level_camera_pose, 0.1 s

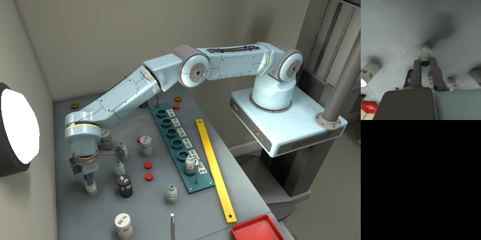R -265 660 492, -11 99 -8, -58 0 82, 17. Camera 736, 0 65 76, 100 0 0
R434665373489599492442500582017

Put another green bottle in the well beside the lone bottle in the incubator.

R434664373489599492442500582011
